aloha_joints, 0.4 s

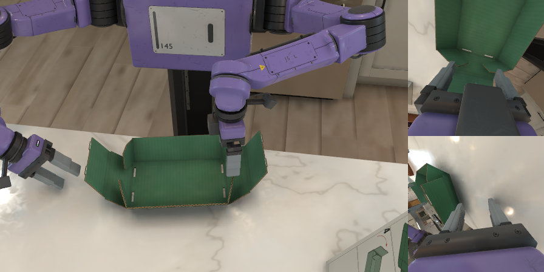R joints 103 58 69 83 116 88 -21, 539 -233 42, -11 67 -73, 11 -72 -68, 55. L joints 116 41 74 103 -37 -106 16, 485 141 98, 0 -1 -100, -97 -24 1, 94. Torso joints 713. Base. Camera 1260 197 928, -70 -10 -71, -12 99 -2
[2.025, 0.711, 1.296, 1.790, -0.640, -1.850, 0.283, 1.00, 1.794, 1.007, 1.206, 1.445, 2.024, 1.536, -0.374, 0.58, 0.713, 0.000, 0.000, 0.000]

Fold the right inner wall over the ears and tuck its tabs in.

[2.010, 0.713, 1.306, 1.792, -0.654, -1.851, 0.209, 1.00, 1.794, 1.007, 1.206, 1.445, 2.024, 1.536, -0.375, 0.58, 0.713, 0.000, 0.000, 0.000]
